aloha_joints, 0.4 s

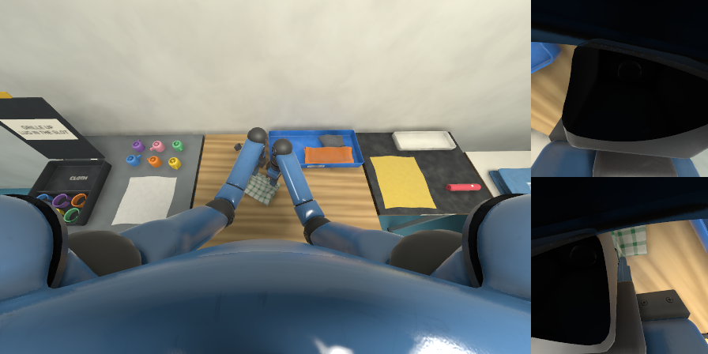R joints -20 14 91 10 -111 -34, 452 -38 865, -17 11 -98, 82 -53 -21, 3. L joints -22 24 76 -2 -111 -101, 505 53 867, -17 11 -98, -82 53 20, 3. Torso joints 721. Base. Head 0 63. Camera 94 0 1627, 45 0 -89, 0 -100 0
[-0.382, 0.412, 1.333, -0.038, -1.941, -1.770, 0.03, -0.355, 0.237, 1.581, 0.179, -1.940, -0.588, 0.03, 0.721, 0.000, 0.000, 0.000, -0.001, 1.099]

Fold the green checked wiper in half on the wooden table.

[-0.378, 0.265, 1.621, -0.061, -1.959, -1.780, 0.00, -0.442, 0.154, 1.762, 0.120, -1.945, -0.517, 0.00, 0.721, 0.000, 0.000, 0.000, -0.004, 1.097]
